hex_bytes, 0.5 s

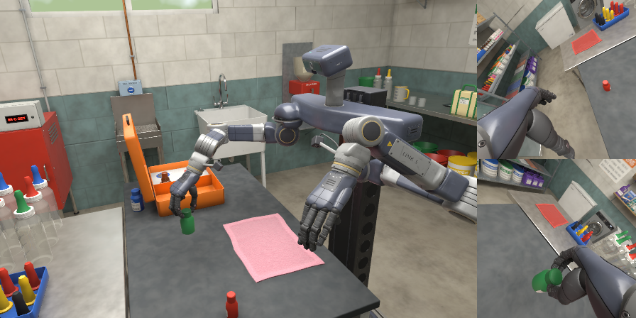R -205 554 945, -1 100 0, -76 -1 -65, 27, tips 15 25 124, 24 68 125, 6 67 125, -10 43 56, -22 42 51. L 168 415 605, 3 100 1, 79 -3 61, 96, tips 15 12 123, 21 -106 124, 4 -106 125, -13 -107 122, -28 -104 102. Base. Camera 741, -2 36 93, 100 4 0

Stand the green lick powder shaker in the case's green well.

2DE4A7806800800800DED8008008008008008008008008008008008008008008008058027FE800800800000800800800800800800800800800800800800800800800800800800
